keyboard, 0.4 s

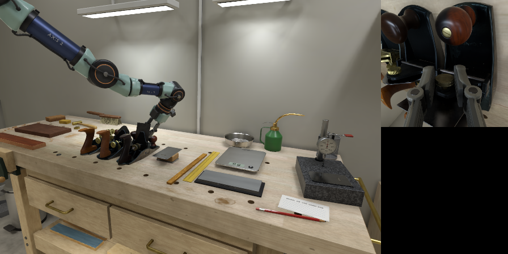R -197 303 1031, -56 82 11, 68 53 -51, 24. Base. Camera 391, 0 26 97, 100 -1 0

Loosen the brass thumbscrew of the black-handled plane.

> w1 z12
